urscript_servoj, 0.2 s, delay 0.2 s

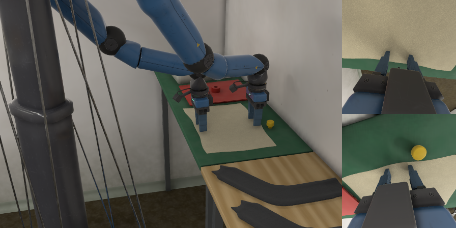R joints 16 28 50 0 -79 32, 571 -356 18, 1 0 -100, -74 -67 -1, 50. L joints -50 34 40 0 -71 2, 430 -200 17, 4 -4 -100, -74 -67 0, 50. Torso joints 777. Base. Camera -783 -877 744, 75 50 -44, 55 -84 -3
servoj([0.2811, 0.4957, 0.8804, 0.0054, -1.3718, 0.5571]) # right
rq_move(119) # right
servoj([-0.8727, 0.6018, 0.6919, -0.0021, -1.2381, 0.0350]) # left
rq_move(119) # left
set_torso([0.777])
set_base([0.000, 0.000, 0.0000])

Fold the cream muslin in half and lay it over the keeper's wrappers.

servoj([0.2812, 0.5120, 0.8238, 0.0059, -1.3321, 0.5564]) # right
servoj([-0.8721, 0.6378, 0.5988, -0.0016, -1.1886, 0.0397]) # left
set_base([0.000, 0.000, -0.0001])
